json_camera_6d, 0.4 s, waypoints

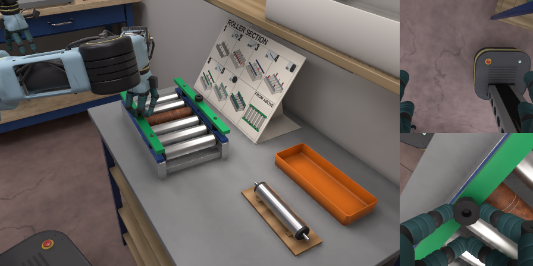R -166 -63 1026, 0 81 59, 41 -54 74, 20, tips 19 -18 130, 19 18 130, -19 5 126, -19 -6 126. L -619 -287 1216, 0 81 59, 71 42 -57, 112, tips 19 66 131, 19 -66 131, -19 -66 131, -19 66 131. Base. Camera 1482, 0 -81 -59
{"right": {"position": [-0.166, -0.063, 1.026], "rotation": [-0.912, -0.242, 0.330, 0.409, -0.538, 0.737], "gripper": 0.020, "thumb": [0.019, -0.018, 0.130], "index": [0.019, 0.018, 0.130], "middle": [-0.019, 0.005, 0.126], "ring": [-0.019, -0.006, 0.126]}, "left": {"position": [-0.619, -0.287, 1.216], "rotation": [0.705, -0.417, 0.574, 0.709, 0.418, -0.567], "gripper": 0.112, "thumb": [0.019, 0.066, 0.131], "index": [0.019, -0.066, 0.131], "middle": [-0.019, -0.066, 0.131], "ring": [-0.019, 0.066, 0.131]}, "base": [0.000, 0.000, 0.000]}

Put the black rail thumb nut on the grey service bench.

{"right": {"position": [-0.168, -0.075, 1.042], "rotation": [-0.749, 0.390, -0.536, -0.663, -0.442, 0.604], "gripper": 0.005, "thumb": [0.019, 0.000, 0.123], "index": [0.019, -0.009, 0.118], "middle": [-0.019, -0.008, 0.119], "ring": [-0.019, 0.008, 0.119]}, "left": {"position": [-0.619, -0.287, 1.216], "rotation": [0.705, -0.417, 0.574, 0.709, 0.419, -0.567], "gripper": 0.112, "thumb": [0.019, 0.066, 0.131], "index": [0.019, -0.066, 0.131], "middle": [-0.019, -0.066, 0.131], "ring": [-0.019, 0.066, 0.131]}, "base": [0.000, 0.000, 0.001]}
